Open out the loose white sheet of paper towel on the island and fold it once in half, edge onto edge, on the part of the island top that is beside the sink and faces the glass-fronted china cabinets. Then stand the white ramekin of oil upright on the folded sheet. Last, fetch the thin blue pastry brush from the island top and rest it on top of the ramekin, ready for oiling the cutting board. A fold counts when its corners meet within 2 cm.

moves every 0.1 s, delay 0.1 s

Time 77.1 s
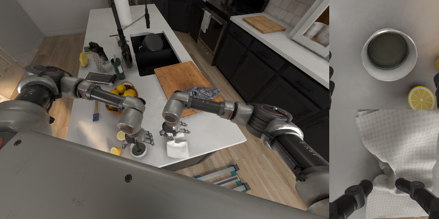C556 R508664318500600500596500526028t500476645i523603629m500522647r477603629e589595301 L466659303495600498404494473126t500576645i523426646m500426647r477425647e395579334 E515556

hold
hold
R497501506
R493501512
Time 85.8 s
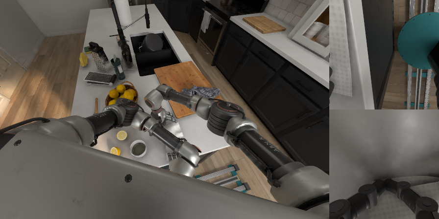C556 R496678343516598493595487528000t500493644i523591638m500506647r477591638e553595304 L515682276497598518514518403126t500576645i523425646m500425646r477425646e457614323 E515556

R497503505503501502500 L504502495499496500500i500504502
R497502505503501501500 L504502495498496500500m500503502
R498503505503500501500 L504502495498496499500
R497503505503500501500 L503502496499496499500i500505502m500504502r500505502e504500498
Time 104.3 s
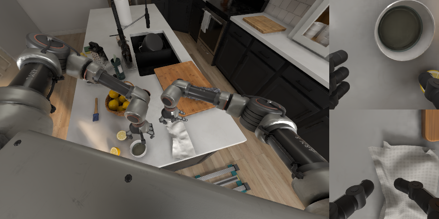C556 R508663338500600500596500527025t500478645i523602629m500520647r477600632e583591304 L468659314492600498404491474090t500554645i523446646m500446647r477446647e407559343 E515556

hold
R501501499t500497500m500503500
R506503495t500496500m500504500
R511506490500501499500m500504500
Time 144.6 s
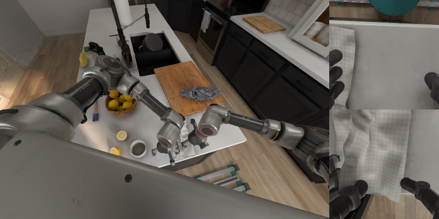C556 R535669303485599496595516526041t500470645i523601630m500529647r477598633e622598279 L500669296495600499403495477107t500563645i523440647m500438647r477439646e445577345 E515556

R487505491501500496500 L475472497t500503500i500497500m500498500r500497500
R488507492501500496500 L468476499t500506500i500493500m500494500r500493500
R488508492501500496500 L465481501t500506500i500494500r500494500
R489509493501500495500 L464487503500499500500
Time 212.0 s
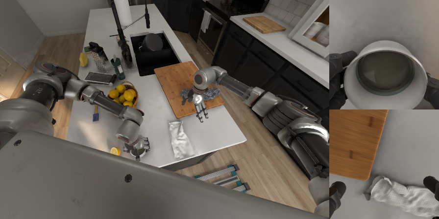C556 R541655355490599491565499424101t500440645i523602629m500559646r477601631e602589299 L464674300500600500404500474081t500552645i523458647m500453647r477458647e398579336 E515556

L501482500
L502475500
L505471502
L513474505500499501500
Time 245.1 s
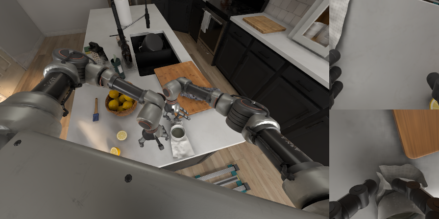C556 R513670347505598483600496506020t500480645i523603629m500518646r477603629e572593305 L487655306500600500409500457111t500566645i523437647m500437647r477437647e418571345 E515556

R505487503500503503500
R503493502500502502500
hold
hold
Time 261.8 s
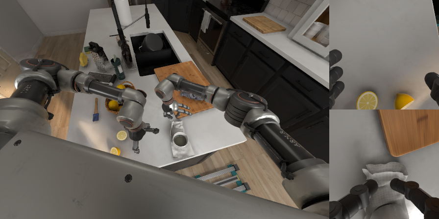C556 R514667347526596494596476515015t500483645i523603629m500515646r477602629e565589307 L469650308500600499494499400107t500563645i523439647m500439646r477439647e389572332 E515556

R497504499 L478493520501471500500
L478493520500471500500
L479493519500471500500
R500500500 L482494517500476501500
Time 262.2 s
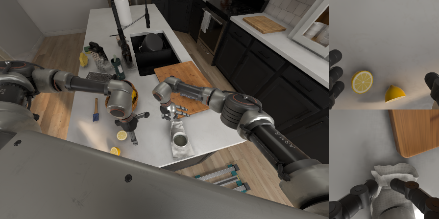C556 R513669347526596494596476515015t500483645i523603629m500515646r477602629e565589307 L459646317501600500537499407107t500563645i523439647m500439646r477439647e377569323 E515556

L487495513500483501500
L492497508500489500500
hold
hold
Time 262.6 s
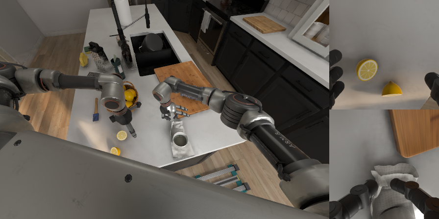C556 R512669347525597494596476515015t500483645i523603629m500515646r477602629e565589307 L454645322500600500558499419107t500563645i523439647m500439646r477439647e373567320 E515556

hold
R501506500
R502511500499500500500
R503513500
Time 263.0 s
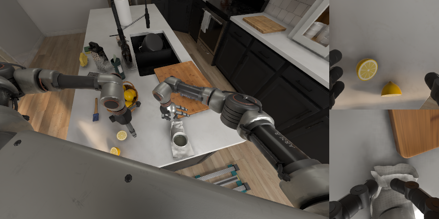C556 R513670347525597494596476515015t500483645i523603629m500515646r477602629e564590307 L454645322500600500558500418107t500563645i523439647m500439646r477439647e373567320 E515556

R504512501
R504510502
R504509501
R504508501
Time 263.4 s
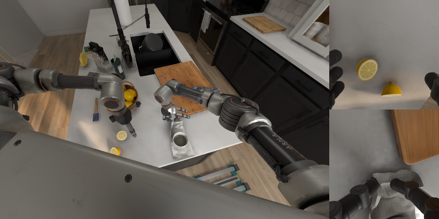C556 R514675347525596493596476515015t500483645i523603629m500515646r477602629e563592306 L454645322500600500558500418107t500563645i523439647m500439646r477439647e373567320 E515556

R504507502
hold
R500501500
hold
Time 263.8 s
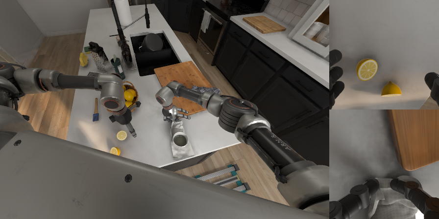C556 R515678348525596493596476515015t500483645i523603629m500515646r477602629e563593306 L454645322500600500558500418107t500563645i523439647m500439646r477439647e373567320 E515556

hold
R501502501
R502503501
hold
R502502501500500500500
R502497501t500498501
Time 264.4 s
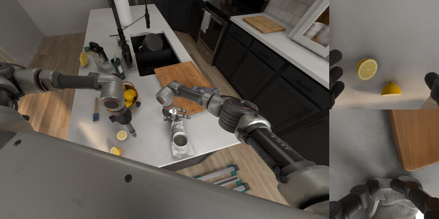C556 R516678348525597493596476515014t500483644i523603629m500515646r477602629e564593306 L454645322500600500558500418107t500563645i523439647m500439646r477439647e373567321 E515556

R502490500
R500485500t500499500
R499484500
R499485499t500501500
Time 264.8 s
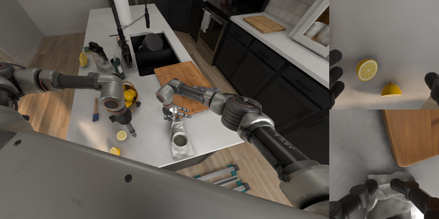C556 R516673348525597493596476515016t500482645i523603629m500515646r477602629e565591306 L454645322500600500558499418107t500563645i523439647m500439646r477439647e373567320 E515556

R500487500
R501493501
R501498500
hold
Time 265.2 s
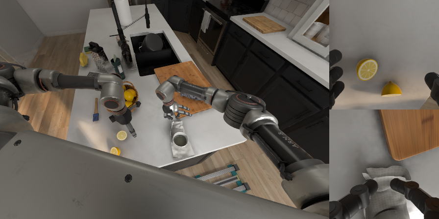C556 R516669348525597493596476515015t500483645i523603629m500515646r477602629e567589307 L454645322500600500558500418107t500563645i523439647m500439646r477439647e373567320 E515556

hold
R499500500
hold
Lt500502501i500493499m500498501r500493499
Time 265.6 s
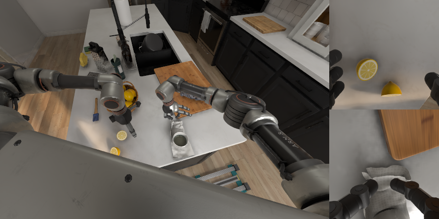C556 R516669348525597493596476515015t500483645i523603629m500515646r477602629e567589307 L454645322500600500558500418107t500563645i523439647m500439646r477439647e373567320 E515556

Lt500506501i500484496m500494501r500479495
Lt500510501i500469490m500491501r500472491
Lt500507501i500470487m500491500r500469485
Lt500507499i500479488m500494499r500478487
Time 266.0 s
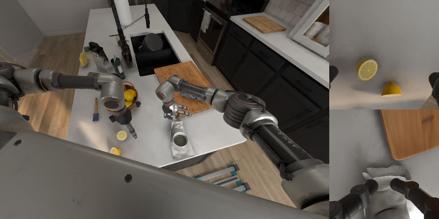C556 R516669348525597493596476515015t500483645i523603629m500515646r477602629e567589307 L454645322500600500558500418125t500572646i523410638m500429647r477410638e373567320 E515556

Lt500504499i500490493
Li500494495r500495496
Li500496497
R501499500 L499500500500499500500t500497500i500497498m500503500r500499499
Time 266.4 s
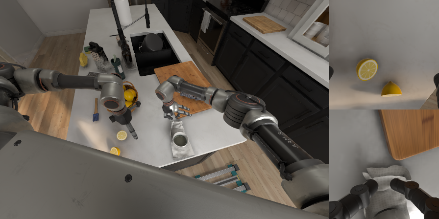C556 R516669348525597493596476515015t500483645i523603629m500515646r477602629e567589307 L454645322500600500558500418126t500576645i523400631m500426646r477398630e373567320 E515556

R507494502 L491499502500496500500t500491500m500509500
R513487504 L481498504500491500500t500488500m500512500
R518482506 L468496507500484500500t500489500m500512500
R522480507500499501500 L456495510500477500500t500491500m500511500
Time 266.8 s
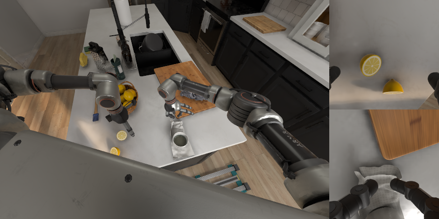C556 R521664350525597493596476515015t500483645i523603629m500515646r477602629e572586308 L446644324500600500569499427108t500564645i523397629m500439647r477398629e366565313 E515556

R526481507501498504500e533494498 L447494512500473500500t500493500m500512500
R531484509502497508500 L444494514500472501500t500494500m500512500
R537488509502496512500 L444495516500471501500t500494499m500512498
R539491510502495514500 L445497519500471501500t500493499m500512492
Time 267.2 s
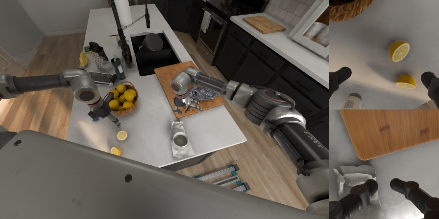C556 R532657353517599496597484518015t500483645i523603629m500515646r477602629e585584307 L426642329500600500590499457088t500558646i523397629m500452647r477397629e356559297 E515556

R533494509502496513500 L446500523501474501500t500492499m500512487
R523496507502497510500 L447502527501477501500t500491500m500512487
R511498504 L449506531500479500500t500490497m500511492
R502499501 L451509534500481500500t500490493m500510496
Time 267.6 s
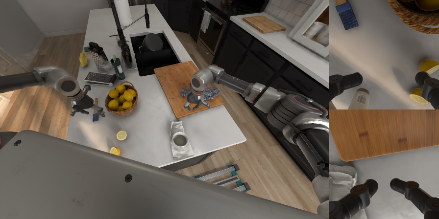C556 R544655356500600500597500523015t500483645i523603629m500515646r477602629e602584301 L402642340500600500600500494063t500549645i523397629m500468633r477397629e349554283 E515556

R499500500500500500500 L453511536501481500500t500490490m500502498
L457513537501482501500t500489487m500504499
L467517534500485501500t500489490
L478521530500488501500t500491494
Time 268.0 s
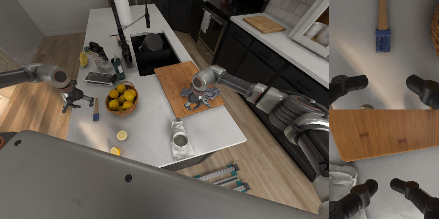C556 R544655356500600500597500523015t500483645i523603629m500515646r477602629e604584300 L383647355501600500598500522042t500534633i523397629m500475630r477397629e350555285 E515556

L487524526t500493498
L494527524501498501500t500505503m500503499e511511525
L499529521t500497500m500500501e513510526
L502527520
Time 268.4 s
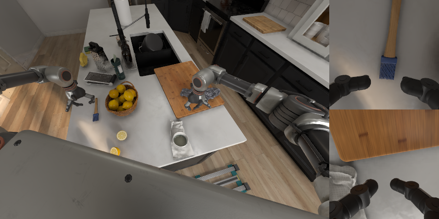C556 R544655356500600500597500523015t500483645i523603629m500515646r477602629e604584300 L377659368500600499595500530035t500530630i523397629m500478630r477397629e356561298 E515556

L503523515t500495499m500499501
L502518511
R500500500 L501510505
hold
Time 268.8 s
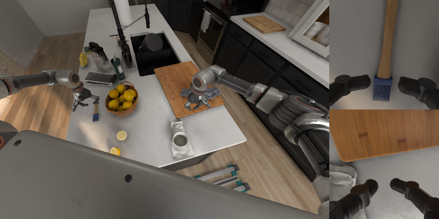C556 R544655356500600500597500523015t500483645i523603629m500515646r477602629e604584300 L378667372500600500595500530031t500525629i523397629m500477631r477397629e360565304 E515556

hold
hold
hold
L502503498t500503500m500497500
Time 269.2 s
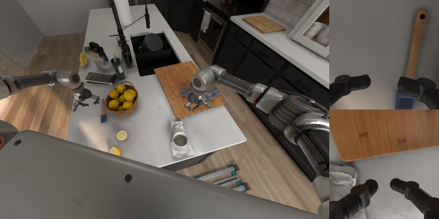C556 R544655356500600500597500523015t500483645i523603629m500515646r477602629e604584300 L378667373500600500595500530031t500525629i523397629m500477631r477397629e360565304 E515556

L503506496t500509500m500491500
L504507494t500512505m500486507
L504506494t500514512m500483515
L504506494t500518514m500483513
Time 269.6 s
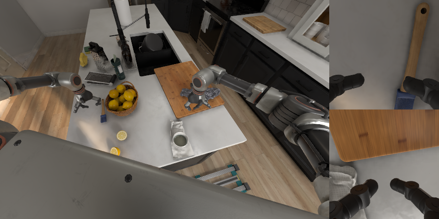C556 R544655356500600500597500523015t500483645i523603629m500515646r477602629e604584300 L379669371500600500595500530050t500534632i523397629m500466636r477397629e360565304 E515556

L504506494t500519510m500483507
L505506495500501500500t500517505m500485502
L504506496t500511502m500490501
L502504497t500507500
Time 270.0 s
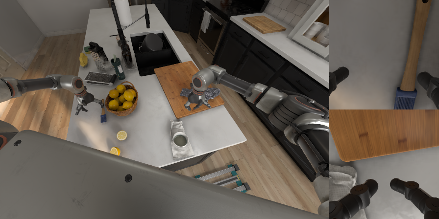C556 R544655356500600500597500523015t500483645i523603629m500515646r477602629e604584300 L381672368500600500596500529096t500557645i523397629m500443646r477397629e360566304 E515556

hold
hold
hold
L500502500t500505500m500496500
L500505499500499499500t500507500m500494500
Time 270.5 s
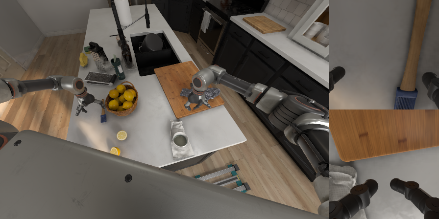C556 R544655356500600500597500523015t500483645i523603629m500515646r477602629e604584300 L381673368500600500596500529101t500560645i523397629m500441647r477397629e360566304 E515556

L500507499
L500508499
L501509500
L501508500
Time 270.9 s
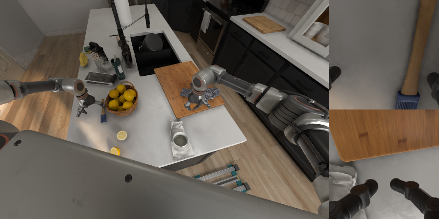C556 R544655356500600500597500523015t500483645i523603629m500515646r477602629e604584300 L381677367501600500595499530113t500566645i523397629m500436647r477397629e361568304 E515556

L500505500
L499503500t500495500m500502500
L497501499t500494501m500505501
L496500499t500486502i500503502m500518502r500504504
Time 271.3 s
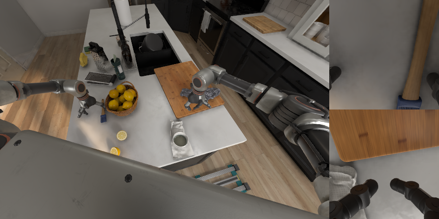C556 R544655356500600500597500523015t500483645i523603629m500515646r477602629e604584300 L381678367501600500595500530108t500563645i523397629m500438647r477397629e361569305 E515556

L496500499t500497500i500500499m500503500r500500499
L496500499t500497500i500499499m500503499r500499499
L496500499t500499499m500500498
L496500499t500505499m500504499
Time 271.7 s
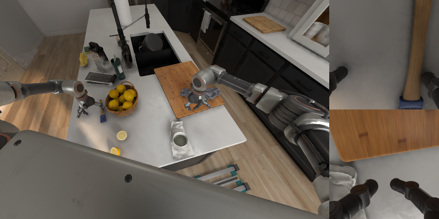C556 R544655356500600500597500523015t500483645i523603629m500515646r477602629e604584300 L379678367501600500595499530096t500559646i523398629m500445647r477398629e360568304 E515556

L496501499m500509500
L497501498t500492500i500502502m500510500r500502502
L497500498t500488500i500504504m500510500r500505504
L496500499t500488500r500506505
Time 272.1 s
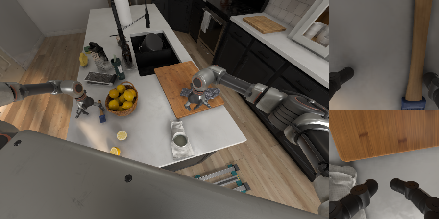C556 R544655356500600500597500523015t500483645i523603629m500515646r477602629e604584300 L378678366501600500595499530082t500555645i523399630m500456647r477399630e360568303 E515556

L496500499t500490500m500507500r500505504
L496500499t500492500m500507499r500504503
Lt500492500i500501501m500508499
Lt500491500i500502501m500508499r500503502
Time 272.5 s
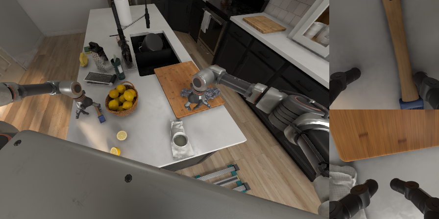C556 R544655356500600500597500523015t500483645i523603629m500515646r477602629e604584300 L376678366501600500595499530066t500547645i523401633m500463646r477404634e360568303 E515556

L503499501t500491499i500502501m500508498r500503502
L507499502t500491499i500502501m500509496r500504503
L509499503t500493499i500505504m500507496
L509499502t500494499i500505504m500506496
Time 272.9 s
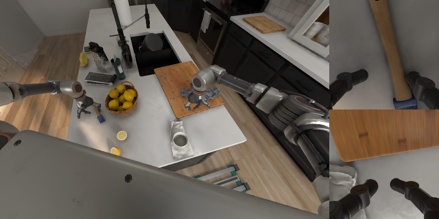C556 R544655356500600500597500523015t500483645i523603629m500515646r477602629e604584300 L378678366500600500595500530044t500537644i523405635m500474642r477408637e360568304 E515556

L506499501t500504494i500493494m500489495r500489492
Lt500501489m500493489
Lt500497486m500498491
Lt500494489i500496497m500504494
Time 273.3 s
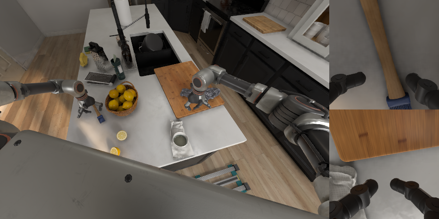C556 R544655356500600500597500523015t500483645i523603629m500515646r477602629e604584300 L380678367500600500595500530046t500535635i523399630m500471632r477399631e360568304 E515556

Lt500495494m500501499
Lt500497498m500502500
Lt500498504i500501501m500509497r500499499
Lt500496504i500504504m500519492r500502502
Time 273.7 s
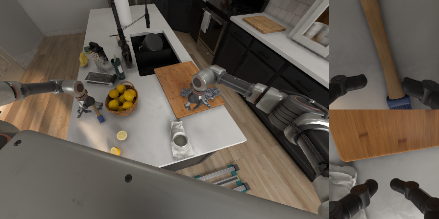C556 R544655356500600500597500523015t500483645i523603629m500515646r477602629e604584300 L380678367501600500595500530038t500529628i523397629m500473631r477399631e360568304 E515556

L502500500500495500500t500502500i500501500m500501500r500498498
L503501500500490500500t500498498i500499499
L504501499500486500500
L504501499500485500500r500497497
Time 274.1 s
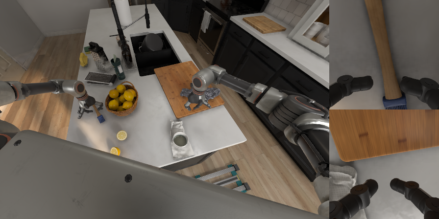C556 R544655356500600500597500523015t500483645i523603629m500515646r477602629e604584300 L381678366501600500591500542032t500527629i523397629m500477630r477400631e360569304 E515556

L504501499500485500500
L504501499500486500500
L503504499500492501500
L501506499500497501500
